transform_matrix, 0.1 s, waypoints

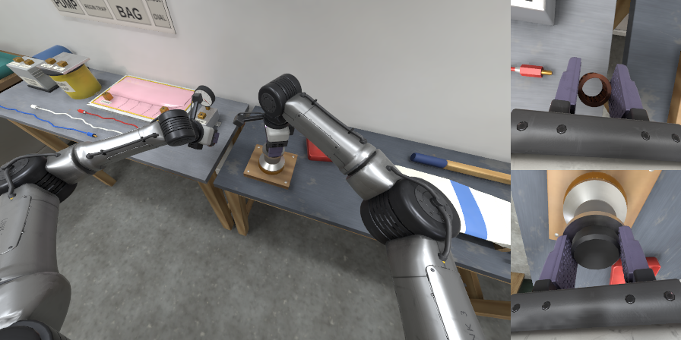R 577 99 120, 1 0 -100, 90 44 1, 48. L 573 326 81, 63 0 -78, 0 -100 0, 33. Base. Head 21 57. Camera 225 24 537, 50 19 -84, 36 -93 0
right matrix: -0.436 0.900 0.014 0.577 0.900 0.436 -0.002 0.099 -0.008 0.012 -1.000 0.120; gripper: 0.048
left matrix: 0.776 -0.004 0.631 0.573 -0.002 -1.000 -0.003 0.326 0.631 0.001 -0.776 0.081; gripper: 0.033
base: 0.000 0.000 0.000
head: 0.363 1.002

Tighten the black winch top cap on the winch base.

right matrix: -0.121 0.993 0.007 0.577 0.993 0.121 0.005 0.100 0.004 0.008 -1.000 0.120; gripper: 0.037
left matrix: 0.776 -0.004 0.631 0.573 -0.003 -1.000 -0.003 0.326 0.631 0.001 -0.776 0.081; gripper: 0.000
head: 0.362 1.000
